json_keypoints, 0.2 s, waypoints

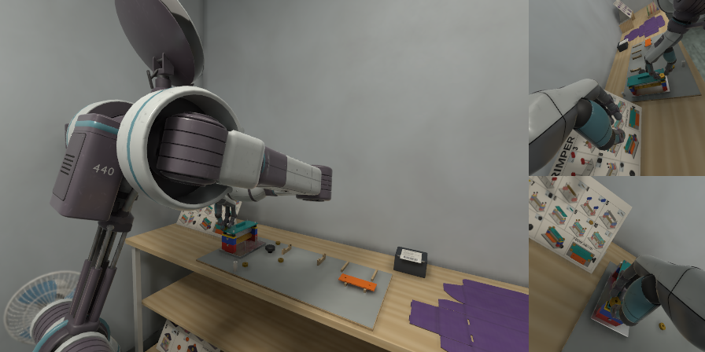R 525 278 141, 2 2 -100, 99 16 2, 14, tips 18 41 152, 34 74 154, 9 76 154. L 575 564 285, 0 0 -100, -64 77 0, 20, tips 21 -38 153, 30 -79 155, 6 -78 154. Camera -242 -659 550, 73 67 -14, 68 -73 4
{"right": {"points": [523.0, 276.0, 261.3, 508.2, 275.8, 141.0, 541.7, 281.1, 141.7], "thumb": [18.5, 40.6, 151.9], "index": [33.7, 74.0, 153.8], "middle": [9.3, 76.0, 154.1]}, "left": {"points": [574.9, 564.4, 404.9, 562.1, 579.9, 284.9, 587.8, 548.8, 284.9], "thumb": [21.4, -37.9, 152.8], "index": [30.1, -78.9, 154.9], "middle": [5.9, -78.4, 154.3]}}

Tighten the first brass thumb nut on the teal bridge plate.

{"right": {"points": [522.6, 277.5, 260.7, 514.1, 280.6, 140.6, 534.4, 276.8, 140.8], "thumb": [25.9, 65.5, 143.0], "index": [31.4, 62.6, 149.8], "middle": [8.4, 62.9, 148.4]}, "left": {"points": [574.8, 563.9, 404.8, 562.3, 579.3, 284.8, 587.7, 548.4, 284.8], "thumb": [21.5, -38.2, 152.8], "middle": [5.9, -78.5, 154.2]}}
